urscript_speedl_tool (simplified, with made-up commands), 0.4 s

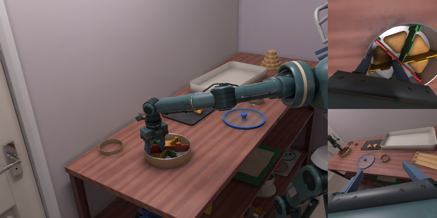R 748 595 1710, -87 45 19, 25 9 96, 110. L -92 814 1252, -1 100 0, 82 1 57, 59. Base. Camera 864, -3 44 90, 100 7 0

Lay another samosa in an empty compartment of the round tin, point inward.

right: speedl(in_tool([0.000, 0.000, 0.000, 0.00, 0.00, 0.00]), a=5)
right: rq_move(0)
left: speedl(in_tool([0.000, 0.000, -0.003, 0.00, 0.00, 0.00]), a=5)
left: rq_move(119)
set_base([0.000, 0.000, 0.000])
